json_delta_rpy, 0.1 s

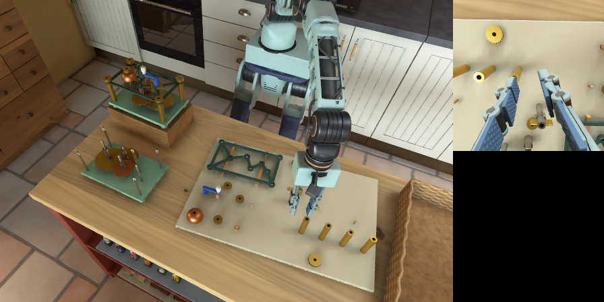R 659 303 967, 12 3 -99, 39 -92 2, 32. Base. Camera 1118 289 1703, -58 -26 -77, -43 90 1

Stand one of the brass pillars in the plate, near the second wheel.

{"arm": {"position": {"x": -0.8, "y": 3.8, "z": -5.8}, "rotation": {"roll": -0.2, "pitch": -0.3, "yaw": 0.5}}}
